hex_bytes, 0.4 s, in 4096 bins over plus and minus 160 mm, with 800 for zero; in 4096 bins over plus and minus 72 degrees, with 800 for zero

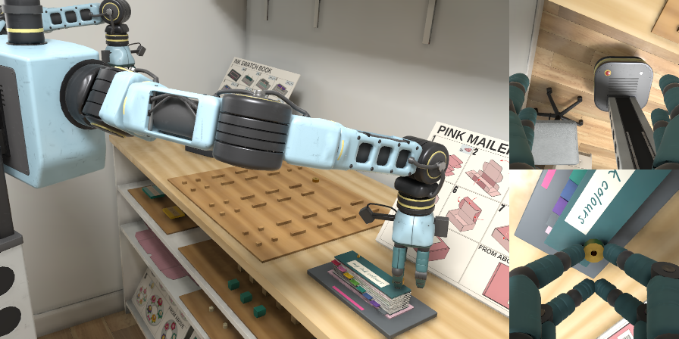R 290 472 713, 8 100 -3, 37 0 93, 14, tips 18 -15 130, 19 15 130, -19 7 128, -19 -6 128. L -363 301 1320, 0 100 0, 79 0 -62, 112, tips 19 66 131, 19 -66 131, -19 -66 131, -19 66 131. Base. Camera 538, 1 36 93, 100 -4 0

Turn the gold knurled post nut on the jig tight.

8497537F887B7F9D44FF1800800800800800800800800800800800800800800800800800800000800800800800800800800800800800800800800800800
